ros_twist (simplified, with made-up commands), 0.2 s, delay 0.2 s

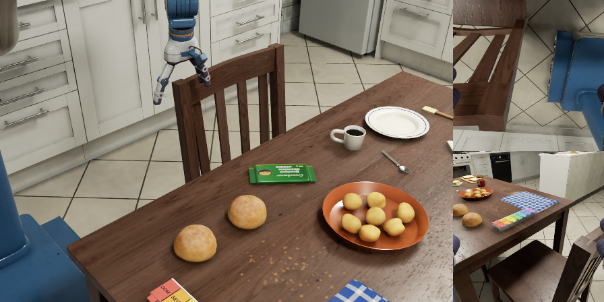R 575 -307 247, 69 70 -15, 72 -70 4, 126, tips 0 -75 146, 12 74 147, -12 74 147. L 385 420 187, -11 3 -99, 0 -100 -3, 126, tips 0 75 145, 12 -74 147, -12 -74 147. Camera 1345 -288 795, -62 55 -56, 67 74 0

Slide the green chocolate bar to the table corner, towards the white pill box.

right_twist: {linear: {x: -0.002, y: 0.003, z: 0.089}, angular: {x: 0.00, y: 0.00, z: 0.00}}
right_gripper: {position: 0.126}
right_thumb: {thumb_x: 0.000, thumb_y: 0.000, thumb_z: 0.000}
right_index: {index_x: 0.000, index_y: 0.000, index_z: 0.000}
right_middle: {middle_x: 0.000, middle_y: 0.000, middle_z: 0.000}
left_twist: {linear: {x: 0.000, y: -0.001, z: 0.093}, angular: {x: 0.02, y: 0.01, z: 0.00}}
left_gripper: {position: 0.126}
left_thumb: {thumb_x: 0.000, thumb_y: 0.000, thumb_z: 0.000}
left_index: {index_x: 0.000, index_y: 0.000, index_z: 0.000}
left_middle: {middle_x: 0.000, middle_y: 0.000, middle_z: 0.000}
